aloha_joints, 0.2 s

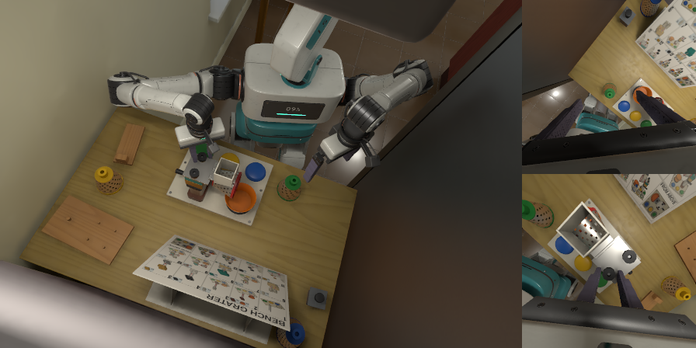R joints 125 67 -84 119 -56 115 -138, 307 -293 209, 0 0 -100, 32 -95 0, 38. L joints 151 8 -117 63 -30 107 -101, 400 60 359, 0 0 -100, 50 -87 0, 128. Torso joints 331. Base. Camera 790 -242 1171, -40 13 -91, 2 99 13
[2.636, 0.141, -2.047, 1.104, -0.531, 1.864, -1.761, 1.00, 2.179, 1.168, -1.457, 2.084, -0.984, 2.010, -2.406, 0.30, 0.331, 0.000, 0.000, 0.000]

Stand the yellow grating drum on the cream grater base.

[2.636, 0.141, -2.047, 1.104, -0.531, 1.863, -1.761, 1.00, 2.284, 1.152, -1.549, 2.053, -0.955, 2.004, -2.427, 0.30, 0.331, 0.000, 0.000, 0.000]
